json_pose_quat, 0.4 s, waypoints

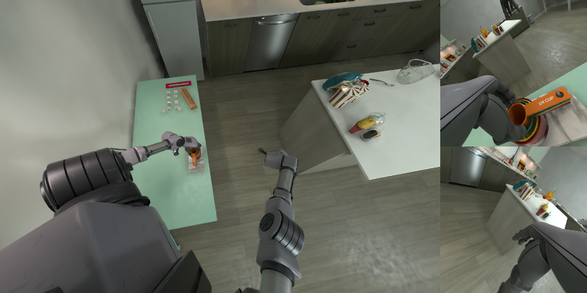R 616 89 207, 0 0 -100, 100 0 0, 96, tips 15 -12 123, 26 105 124, 5 106 125, -16 106 122, -40 102 103. L 274 464 97, -3 -1 -100, -94 35 3, 41, tips 15 -17 124, 23 -73 125, 5 -72 125, -12 -43 56, -28 -41 50. Base. Camera 195 48 1030, 24 33 -92, 81 -59 0
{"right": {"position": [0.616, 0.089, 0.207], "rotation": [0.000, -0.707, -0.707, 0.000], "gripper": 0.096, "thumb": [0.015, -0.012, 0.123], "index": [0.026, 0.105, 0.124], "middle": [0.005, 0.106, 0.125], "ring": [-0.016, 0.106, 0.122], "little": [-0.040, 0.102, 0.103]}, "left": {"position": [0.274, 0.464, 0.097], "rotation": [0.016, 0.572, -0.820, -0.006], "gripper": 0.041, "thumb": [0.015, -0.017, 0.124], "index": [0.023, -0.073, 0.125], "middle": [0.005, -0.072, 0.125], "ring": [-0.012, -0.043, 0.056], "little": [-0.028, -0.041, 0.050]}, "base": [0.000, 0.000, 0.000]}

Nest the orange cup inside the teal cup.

{"right": {"position": [0.617, 0.089, 0.207]}, "left": {"position": [0.277, 0.465, 0.098], "rotation": [0.057, 0.558, -0.827, -0.025], "gripper": 0.026, "thumb": [0.018, -0.037, 0.120], "index": [0.022, -0.063, 0.123], "middle": [0.005, -0.062, 0.122]}}
